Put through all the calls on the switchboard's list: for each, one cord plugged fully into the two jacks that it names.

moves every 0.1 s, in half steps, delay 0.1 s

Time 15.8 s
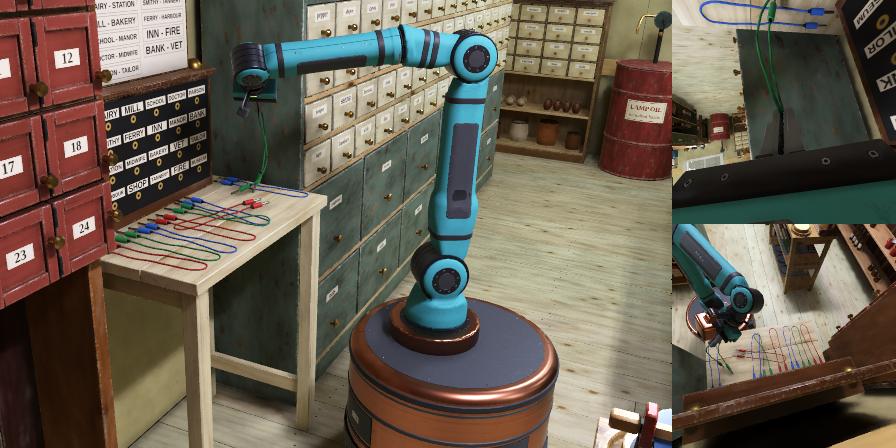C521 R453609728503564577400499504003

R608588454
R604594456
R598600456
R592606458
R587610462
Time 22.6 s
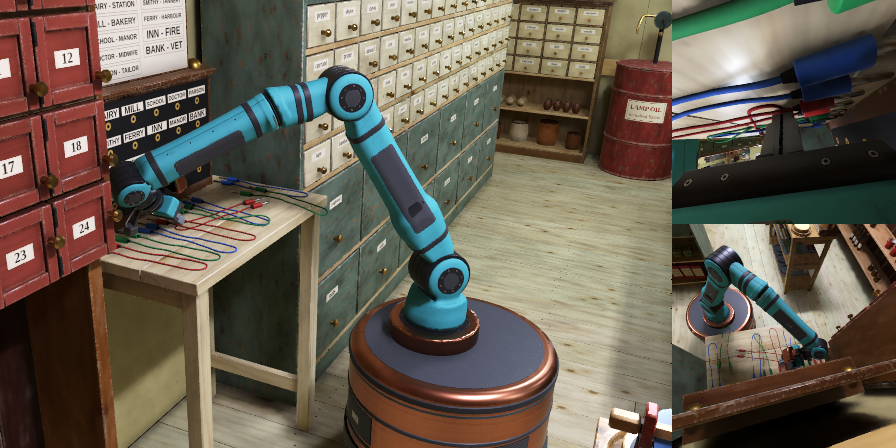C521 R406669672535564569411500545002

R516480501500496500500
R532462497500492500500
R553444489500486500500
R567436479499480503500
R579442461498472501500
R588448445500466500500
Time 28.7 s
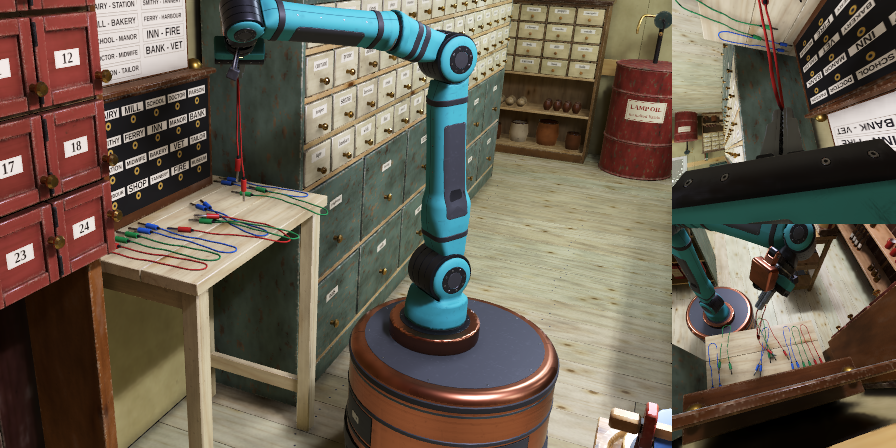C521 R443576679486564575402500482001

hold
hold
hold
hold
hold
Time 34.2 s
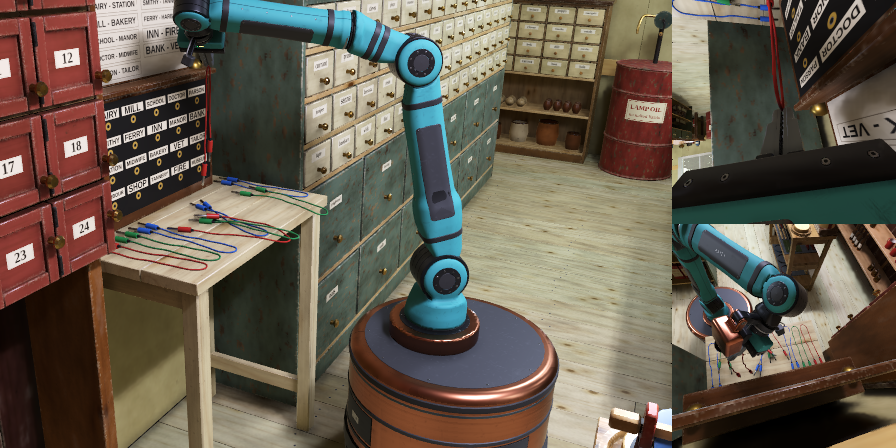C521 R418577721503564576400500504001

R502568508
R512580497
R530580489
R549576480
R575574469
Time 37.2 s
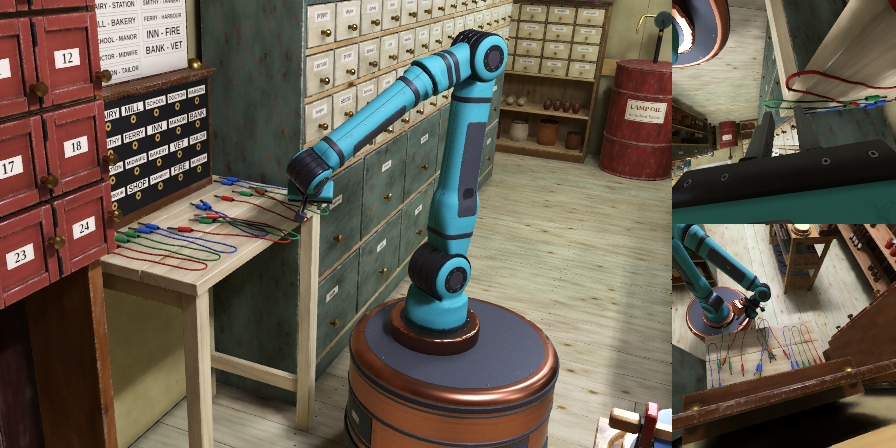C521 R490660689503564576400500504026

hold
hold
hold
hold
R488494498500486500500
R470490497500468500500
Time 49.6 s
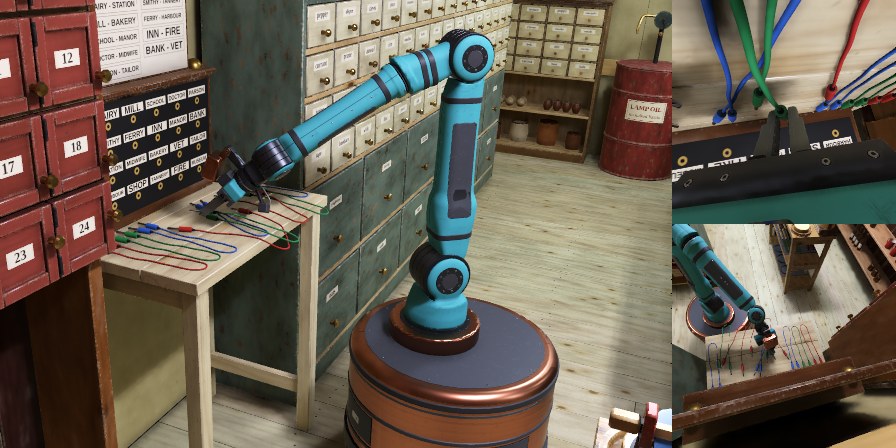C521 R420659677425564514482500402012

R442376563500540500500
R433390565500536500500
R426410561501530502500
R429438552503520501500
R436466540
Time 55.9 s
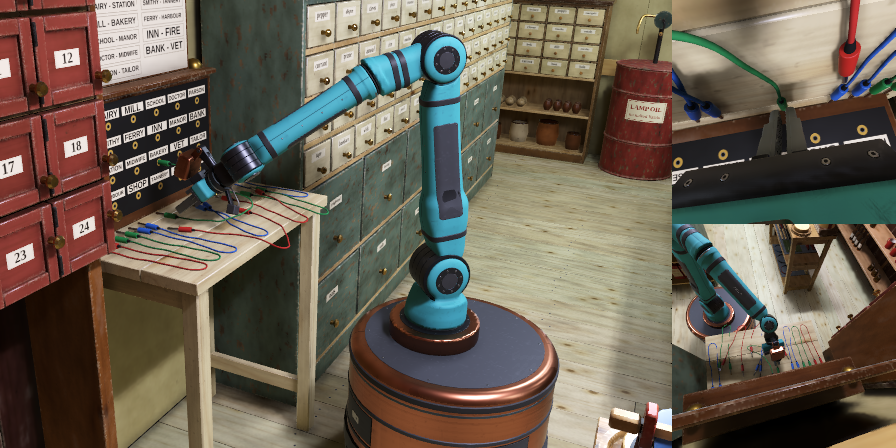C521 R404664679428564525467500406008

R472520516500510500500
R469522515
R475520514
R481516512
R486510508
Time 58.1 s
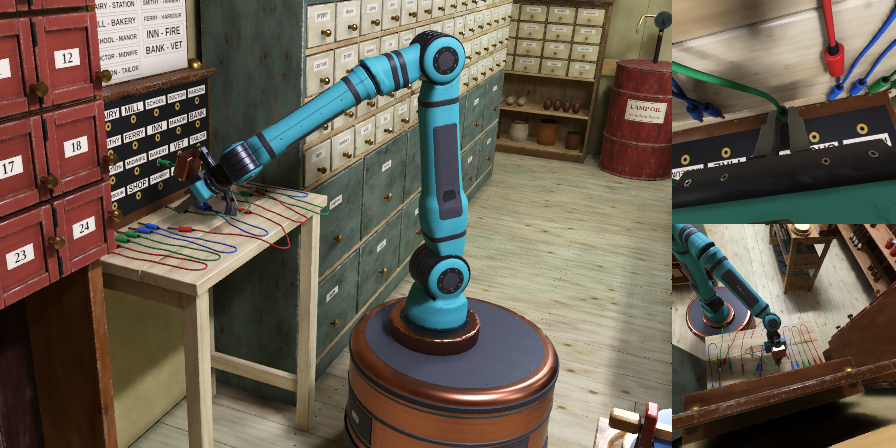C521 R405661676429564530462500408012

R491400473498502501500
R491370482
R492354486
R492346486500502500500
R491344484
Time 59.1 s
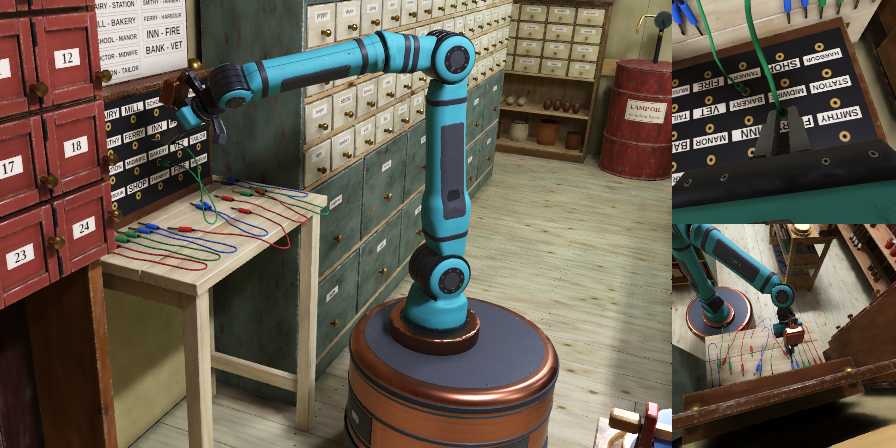C521 R400613669430564531459500409012

R455446518
R464474516
R476488511
R490494507
hold
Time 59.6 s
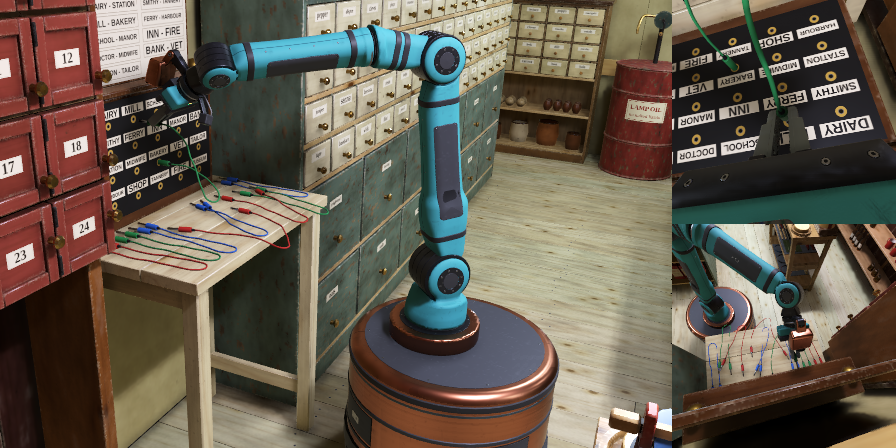C521 R393605671430565531459500409012

hold
hold
hold
hold
hold
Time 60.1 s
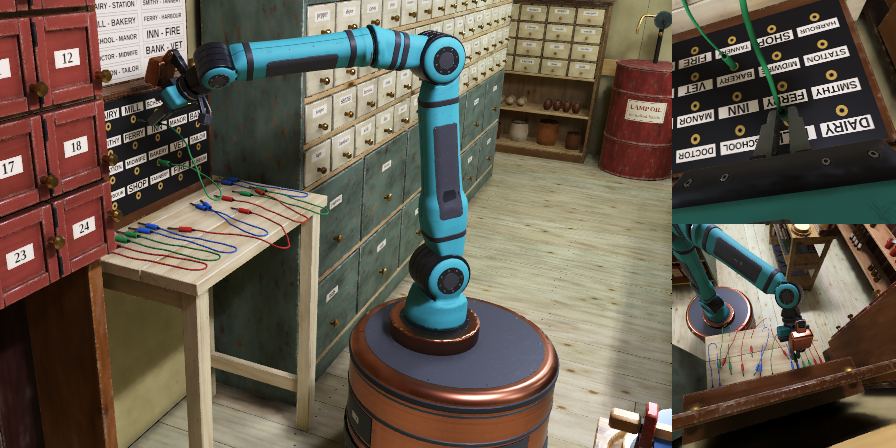C521 R392605671430565531459500409012

hold
hold
hold
hold
hold
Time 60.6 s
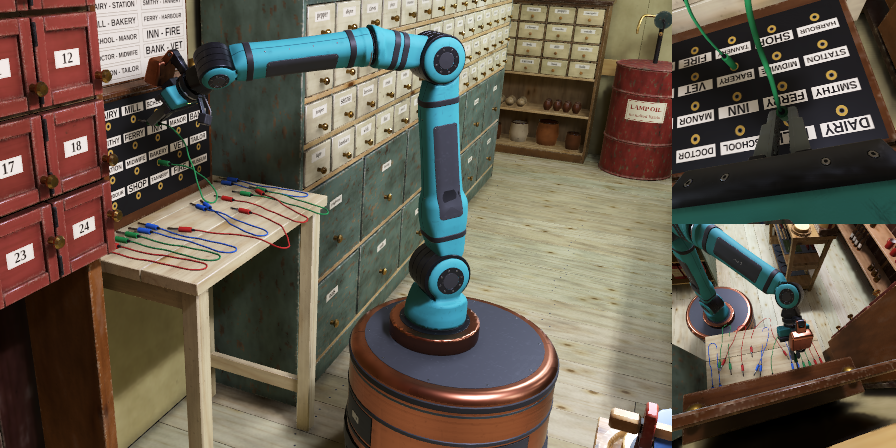C521 R392605671430565531459500409012

hold
hold
hold
R492496506
R479496512
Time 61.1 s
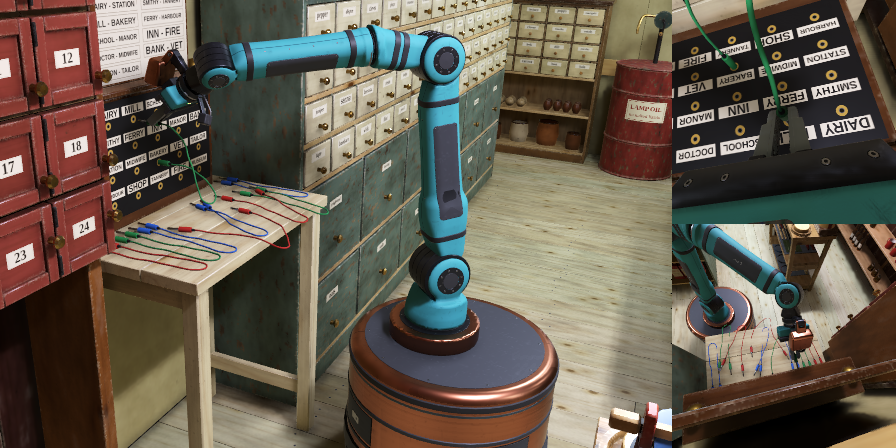C521 R392605671430564531459500409012

R470496516
R466498517
R465496516
R466496517
R466496517501500502500
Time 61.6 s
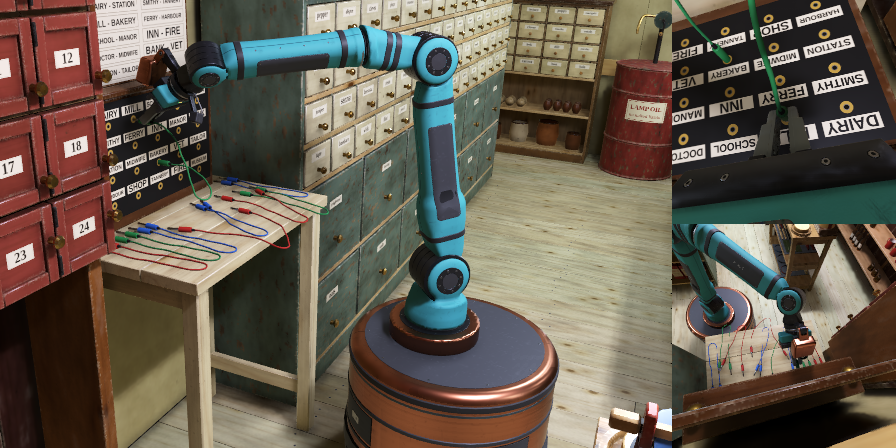C521 R387605674431565531459500409012

R464496518
R470496516
R470498516
hold
hold
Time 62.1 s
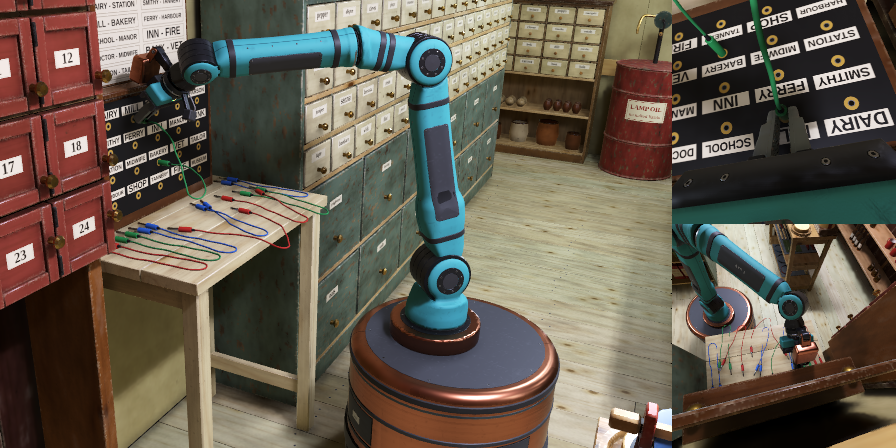C521 R383604676431566531459500409013

hold
hold
R494498505
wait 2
R497498503
R501498502501500502515
hold
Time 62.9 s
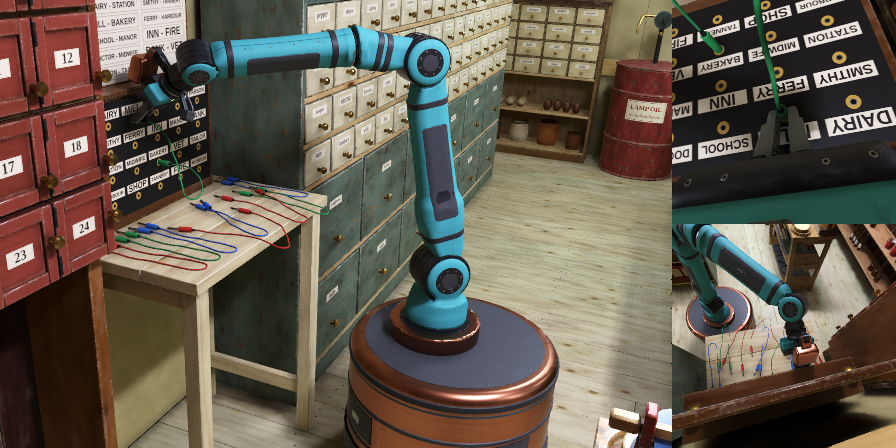C521 R382604676431565531459500409012

hold
hold
R510494498
R526492490
R548488480
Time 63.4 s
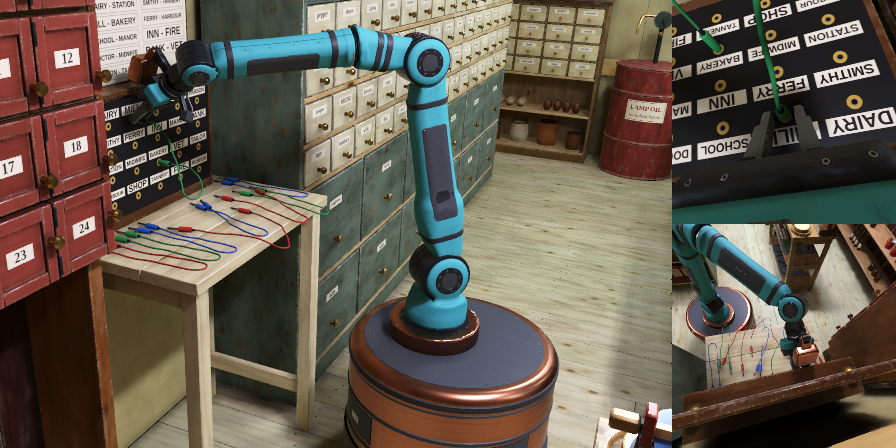C521 R381605676430564532459500409027

R572474470
R588464467500500500487
R591464483500502500500
R591474507498504501487
R583502542498506501500
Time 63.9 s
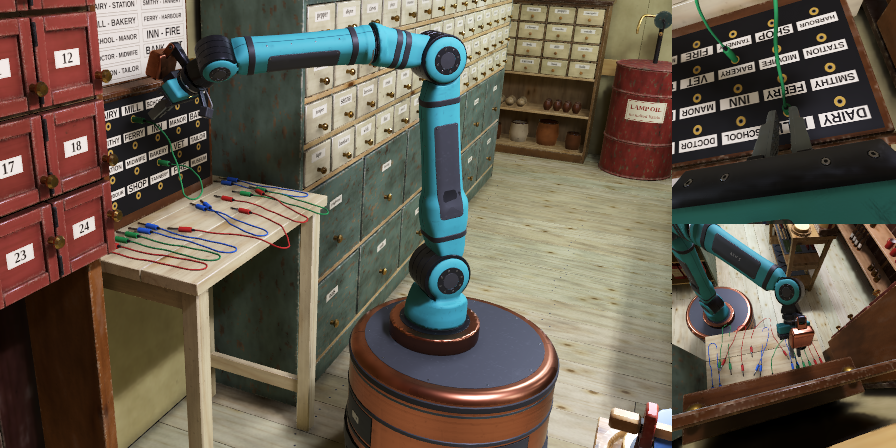C521 R395600671430564532458500409007

R577528572500508500500
R567554595500508500500
R563568607500510500500
R558582608500510500500
R557592603500512500500
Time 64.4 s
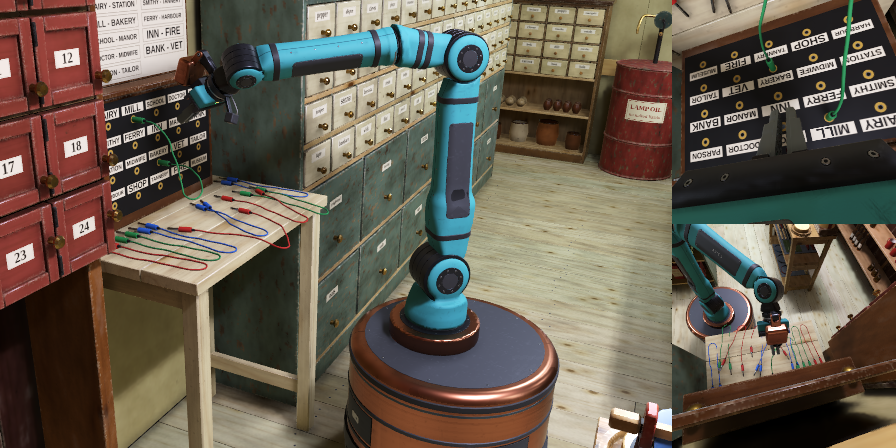C521 R408607686432564535454500411007

R555604591500512500500
R553614580500512500500
R550622568499512498500
R547628556499510498500
R538636540502510499500
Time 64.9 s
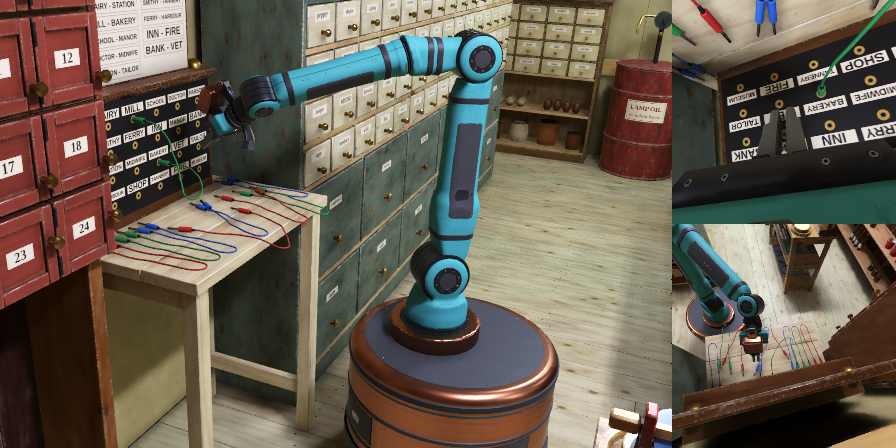C521 R419631704435564540447499415007

R532640525502510499500
R526640512502512499500
R519632499500510500500
R508606473500510500500
R496580449500510500500
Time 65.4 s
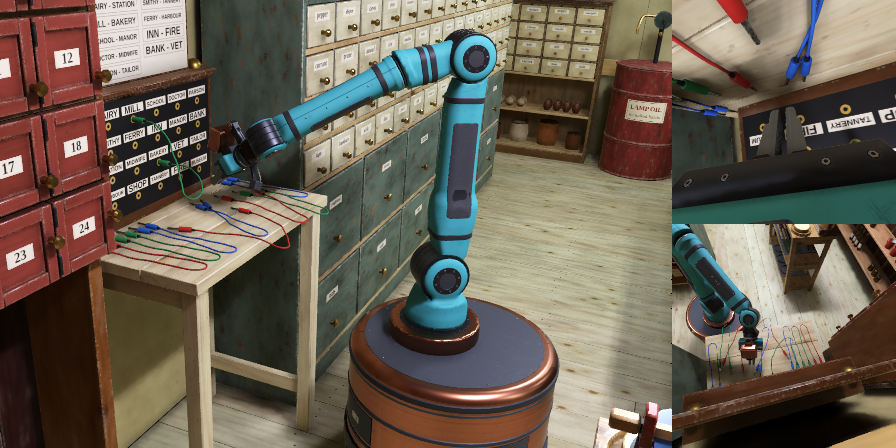C521 R423655706438564545442500419007

R487546438
R483522440500506500500
R487506457
R494500472
hold
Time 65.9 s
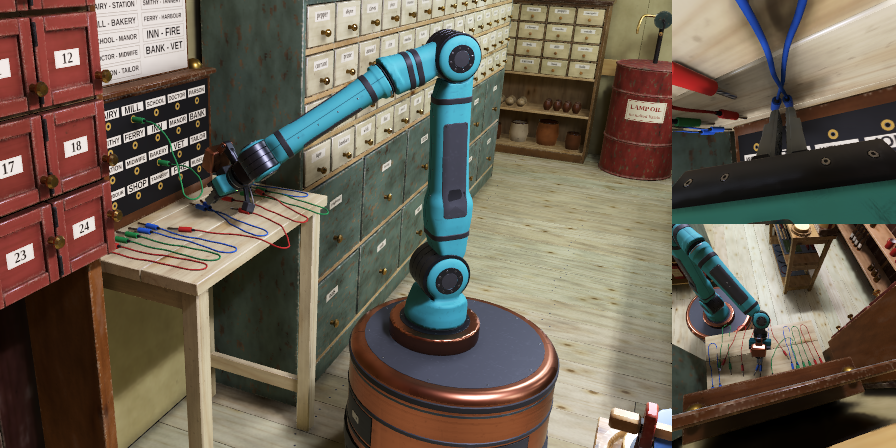C521 R421664696440564548438500422007

hold
R502496499
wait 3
R486498514500500500505
R468498528500500500511
R449500542
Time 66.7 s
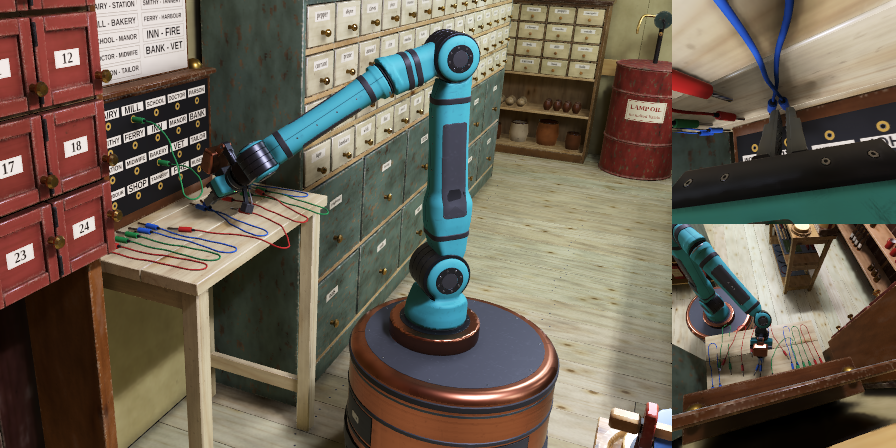C521 R420664695440564548438500422008

R440500550500502500503
R443500547
R451500541
R467498529
R482500519
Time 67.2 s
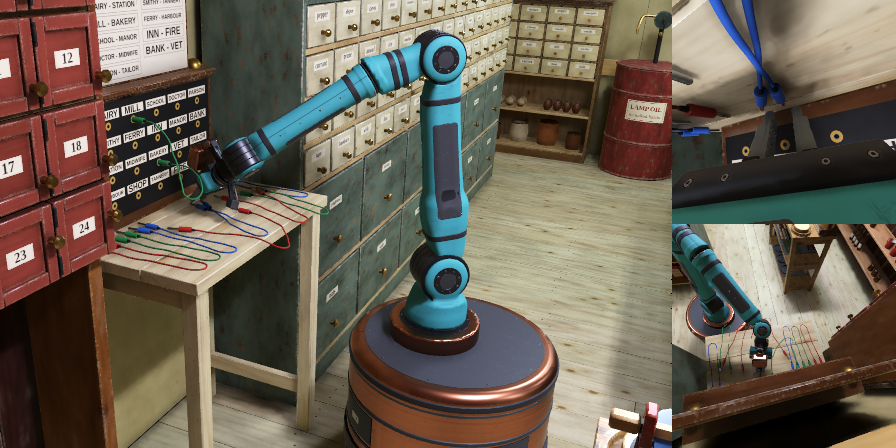C521 R410664703440564548437500422021

R492508509
R498518504
R501524502
R501524502498500501512
R505514506
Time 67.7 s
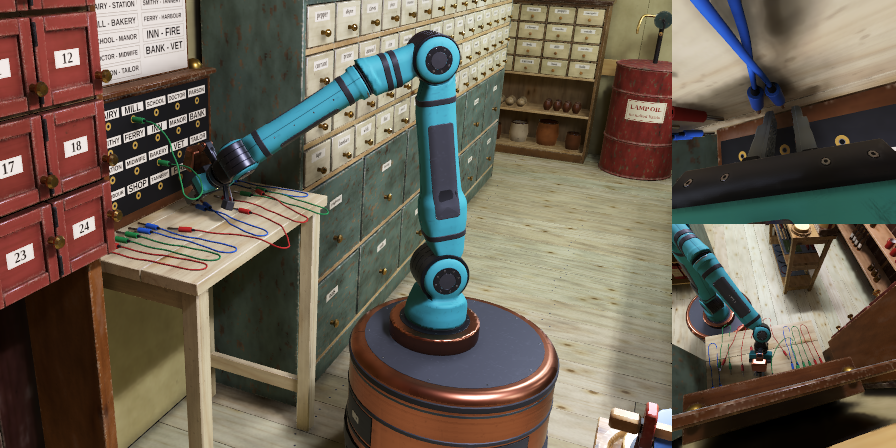C521 R407667706440564548437500422021

R508508509
hold
hold
R500498497
R498498491500500500489
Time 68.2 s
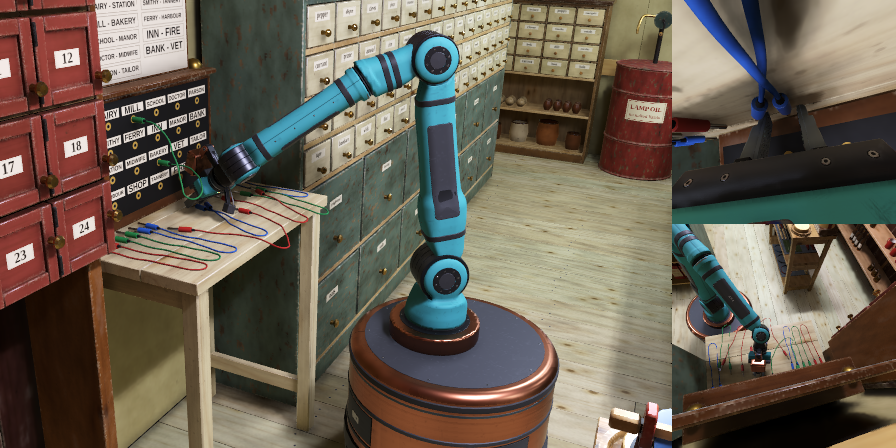C521 R408669707440564548437500422033

R503498488
R512498486
R520496484
R525496483
R525496480
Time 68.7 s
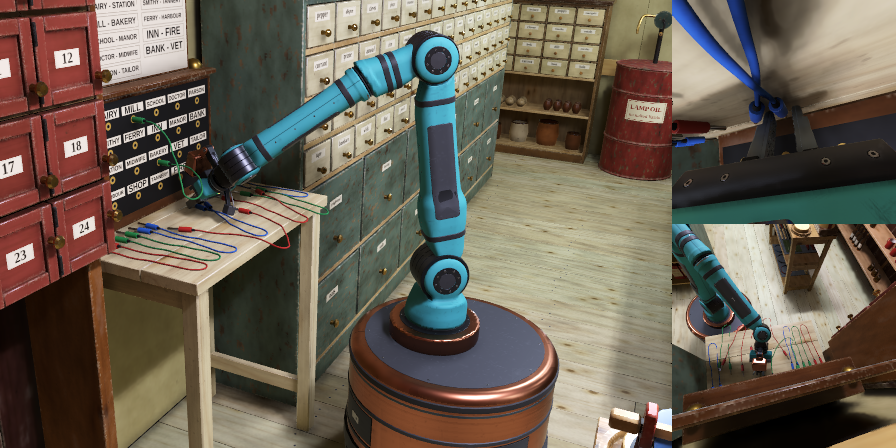C521 R408669705440564548437500422022

R525498480
R526498482
R525498483
R518498488
hold
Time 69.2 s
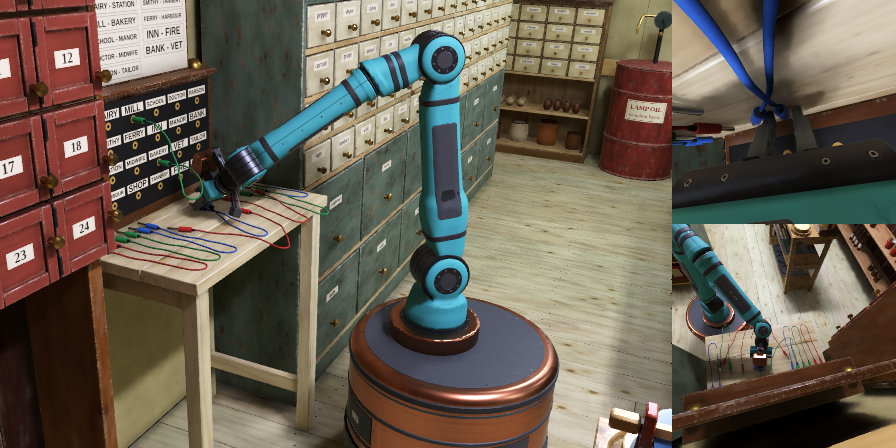C521 R413669701440564548437500422022

hold
R503498500500500500478
hold
hold
hold
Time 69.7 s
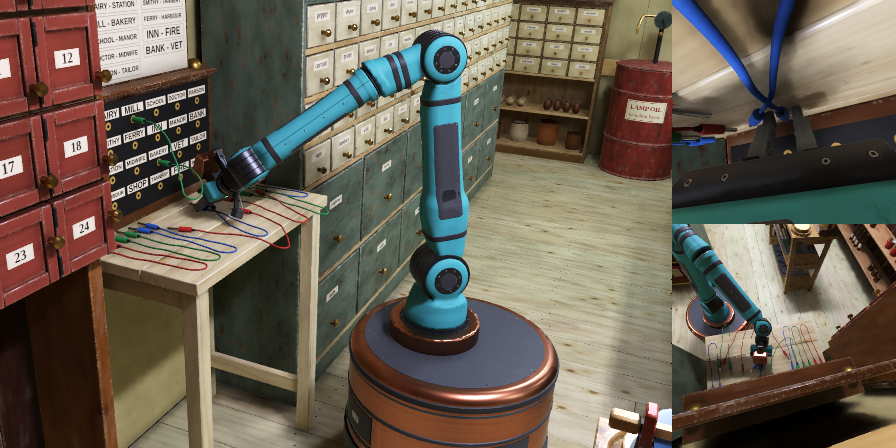C521 R414669700440564548437500422022

hold
hold
hold
hold
R511476501
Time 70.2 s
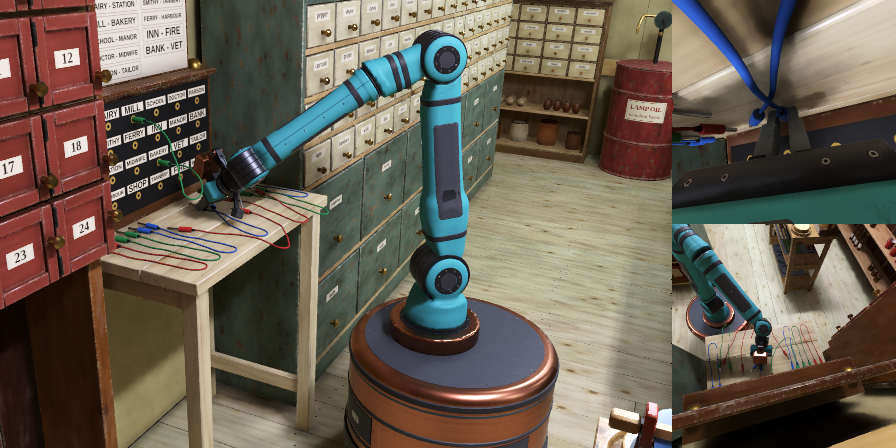C521 R414669700440564548437500422012

R521458507500498500500
R531450526500496500500
R537454550500492500500
R532448556500490500500
R525430549500488500500
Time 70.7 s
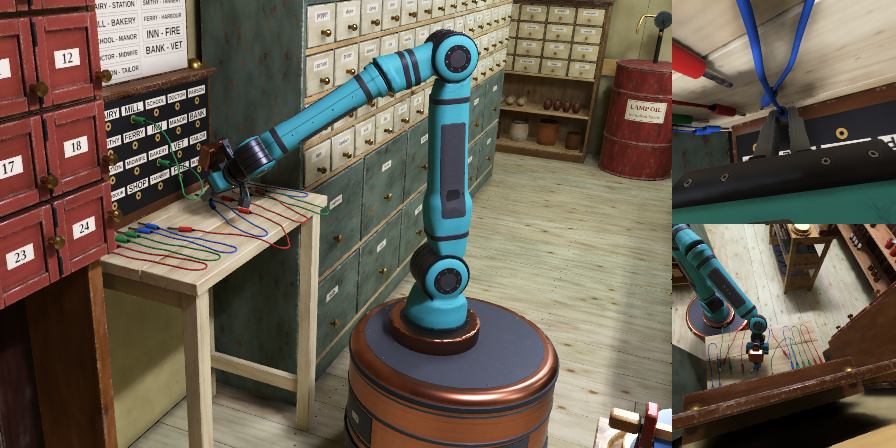C521 R418663704439564546439500421012

R514402529500488500500
R507380510500486500500
R496366491500486500500
R490362475500484500500
R483366459501484502500
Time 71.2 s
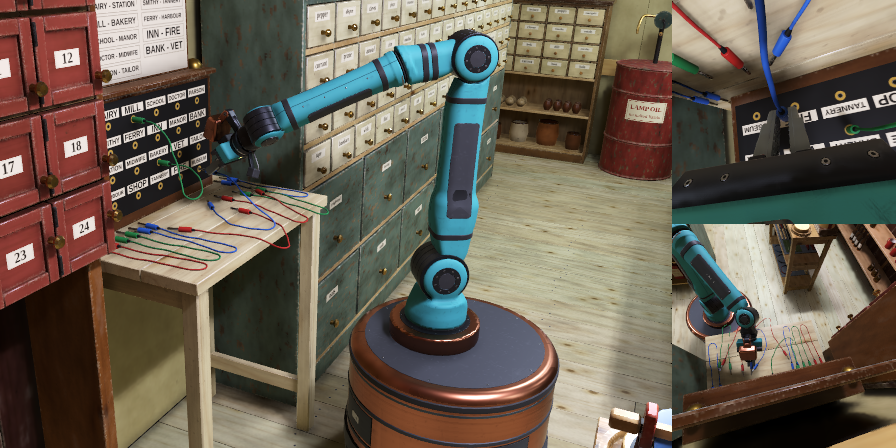C521 R420641707435565540447500415012

R475374445501484502500
R468398430501486502500
R458422420500486500500
R445454427500488500500
R434474442498490501500
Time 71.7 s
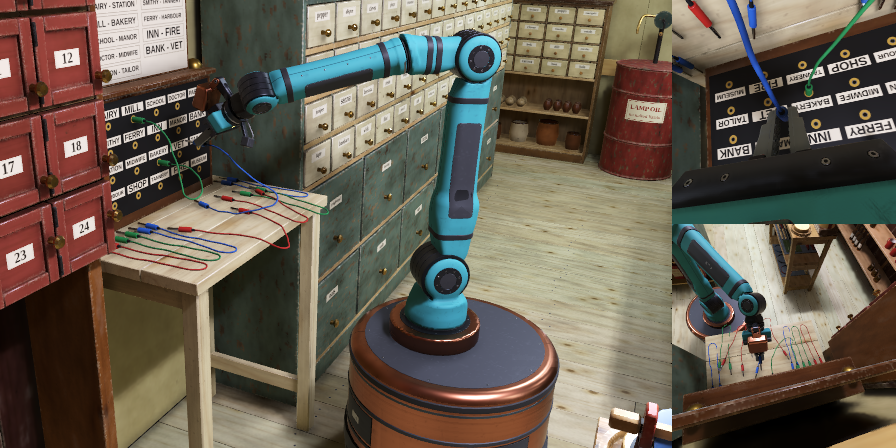C521 R413622695432564534456501410012

R437490471
R444496494498496501500
R463496506
R477496508
hold
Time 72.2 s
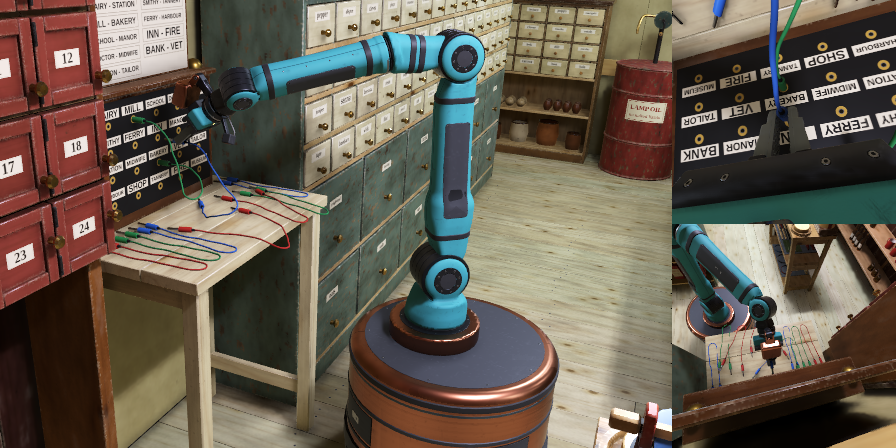C521 R403621691431565532458500409012

hold
hold
hold
hold
hold
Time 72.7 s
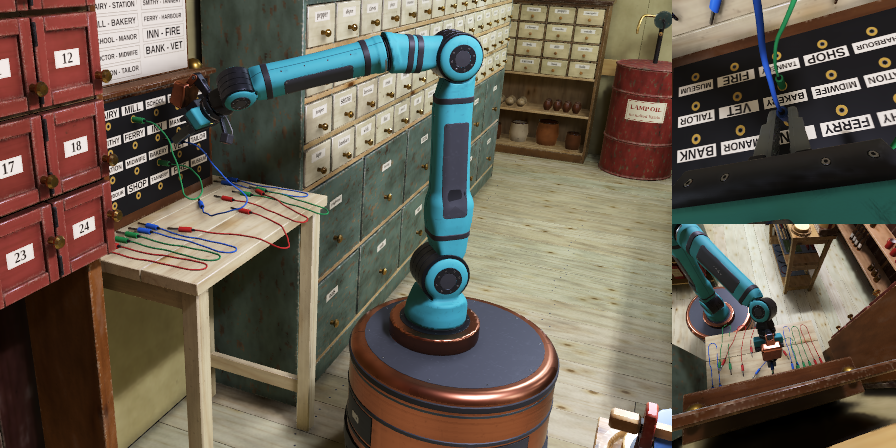C521 R402621692430564532459500409012

hold
hold
hold
hold
hold
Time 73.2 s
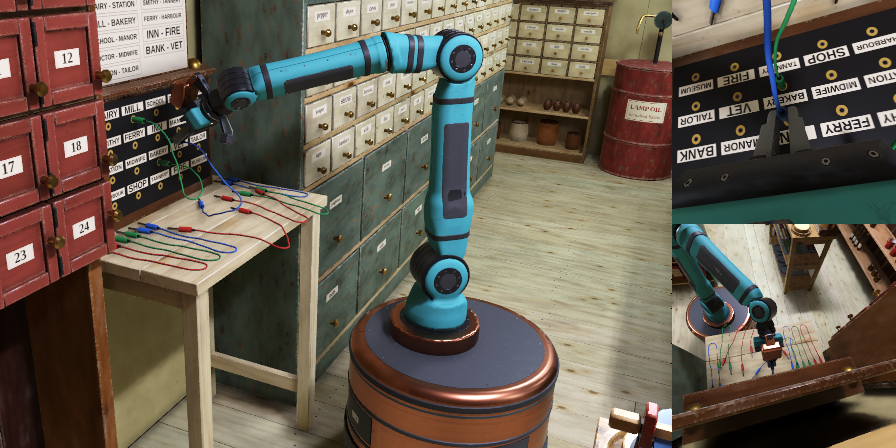C521 R402621692430565532459500409012

hold
hold
hold
R501496502
R492496506
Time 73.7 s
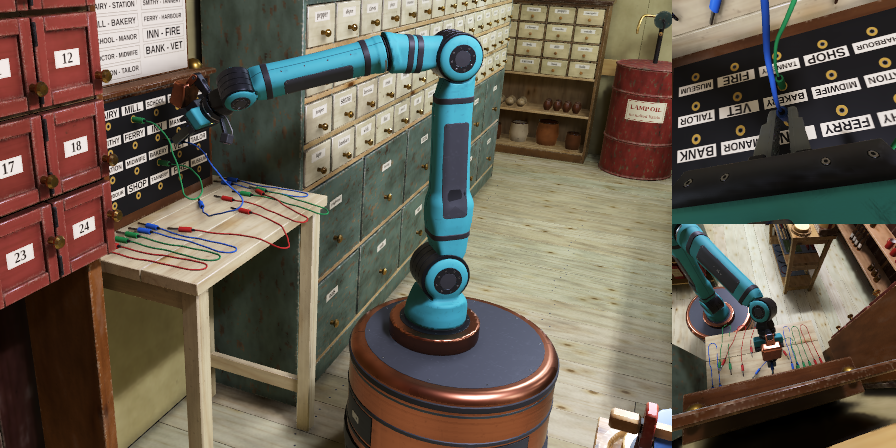C521 R402621692430565532459500409012

R481496511
R470498516
R466498518
R464496518
R466496518501500502500
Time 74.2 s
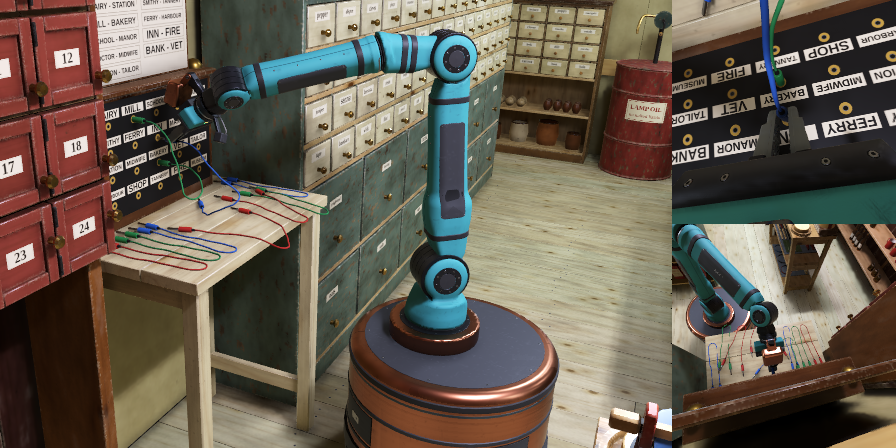C521 R397621694431565532458500409012

R466496518
R466496518
R472496515
R474496514
hold
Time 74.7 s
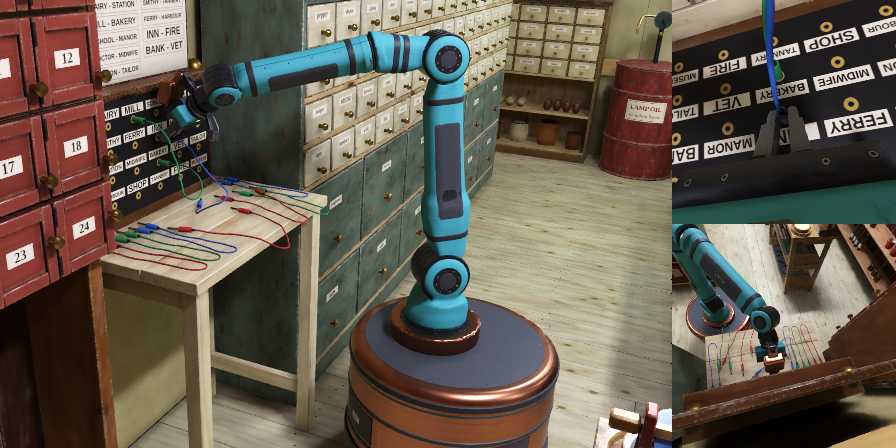C521 R393621696431566532458500409013

hold
hold
hold
hold
hold
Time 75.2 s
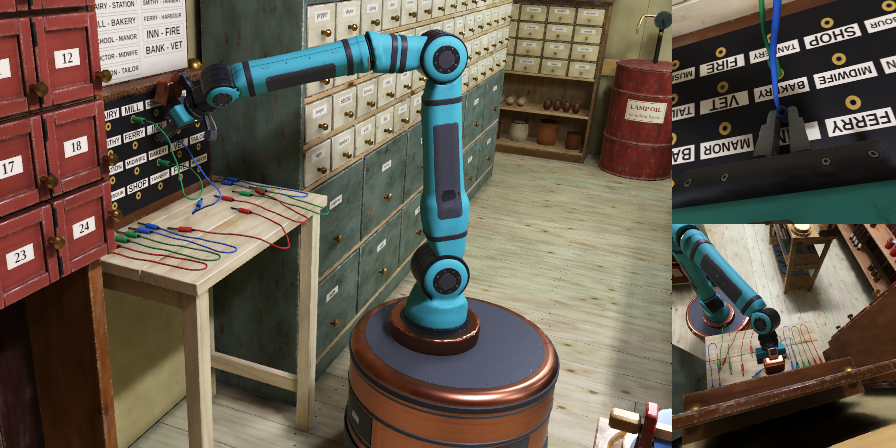C521 R391621697431565531458500409012

hold
hold
hold
hold
hold
